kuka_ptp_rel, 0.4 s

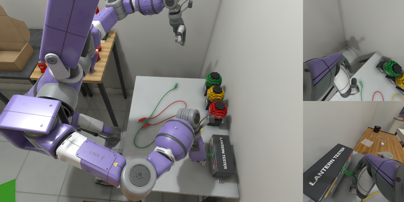R joints 112 26 -94 88 -127 97 -22, 610 -129 29, 34 19 -92, 6 -98 -18, 4, tips 15 33 106, 18 62 108, 6 43 68, -10 41 60. L joints 114 78 -67 94 -84 88 -84, 510 371 201, 8 -73 -68, -31 -67 68, 9, tips 18 -30 106, 18 -64 108, 6 -43 74, -10 -40 66. Torso joints 343. Base. Camera 430 -422 823, -6 58 -81, 100 8 -2

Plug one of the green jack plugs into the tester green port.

R: PTP_REL {A1 0.04, A2 0.01, A3 0.03, A4 0.05, A5 0.03, A6 0.06, A7 0.00}
R: GRIP(0.0)
R: SET_thumb({thumb_x 1.1, thumb_y 4.8, thumb_z 0.2})
R: SET_index({index_x 0.5, index_y -5.0, index_z 0.0})
R: SET_middle({middle_x 0.0, middle_y 0.6, middle_z 2.6})
R: SET_ring({ring_x 0.0, ring_y -1.2, ring_z 4.6})
L: GRIP(9.6)
